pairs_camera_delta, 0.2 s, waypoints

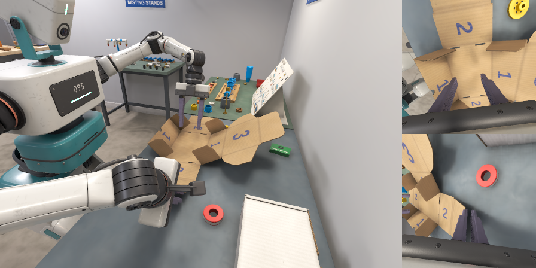R -63 169 519, 13 37 92, -17 92 -35, 10. L -45 -37 781, -9 96 25, 98 14 -17, 63. Base. Camera 1255, 3 -86 -52

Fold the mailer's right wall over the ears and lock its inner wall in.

R: position x=+3 y=-21 z=-3 rotation rx=+2.6 ry=+2.4 rz=-4.3 grip=+19 | L: position x=+0 y=+0 z=+0 rotation rx=+0.4 ry=+0.3 rz=+0.2 | base forward=+0 left=+0 turn_left=+0.0
